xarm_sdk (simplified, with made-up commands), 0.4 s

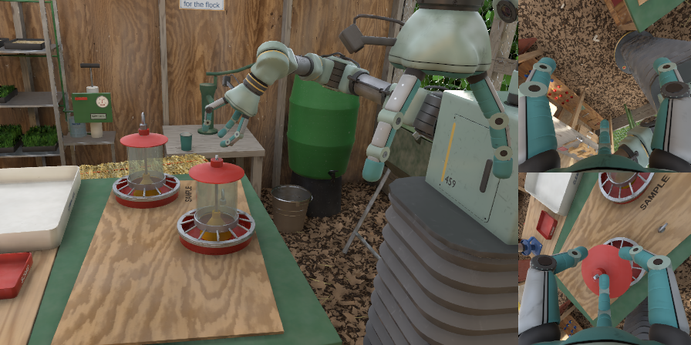R 544 -411 282, 55 -9 -83, -83 -10 -54, 52, tips 0 -36 146, 29 16 147, -29 16 147. L 369 262 468, 0 0 -100, 0 -100 0, 142, tips 0 82 147, 71 -41 147, -71 -41 147. Base. Camera 618 672 616, -16 -91 -37, -99 15 5
right.set_servo_cartesian([544.1, -411.3, 282.5, -146.8, -7.7, -88.1])
right.set_gripper_position(311)
right.move_thumb(0.0, -36.3, 146.5)
right.move_index(28.7, 15.8, 147.0)
right.move_middle(-28.9, 15.9, 147.1)
left.set_servo_cartesian([368.7, 261.9, 467.6, 179.8, 0.1, 0.1])
left.set_gripper_position(850)
left.move_thumb(0.0, 82.0, 146.6)
left.move_index(71.1, -41.0, 146.5)
left.move_middle(-71.1, -41.0, 146.5)
base.move(0.0, 0.0, 0.0)

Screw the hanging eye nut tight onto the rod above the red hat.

right.set_servo_cartesian([528.8, -496.7, 193.4, -169.7, -8.1, -60.3])
right.set_gripper_position(302)
right.move_thumb(0.0, -33.0, 146.4)
right.move_index(28.7, 16.8, 147.0)
right.move_middle(-28.9, 16.9, 147.0)
left.set_servo_cartesian([369.6, 260.9, 467.6, 179.8, 0.1, 0.1])
base.move(-0.1, -0.1, 0.0)
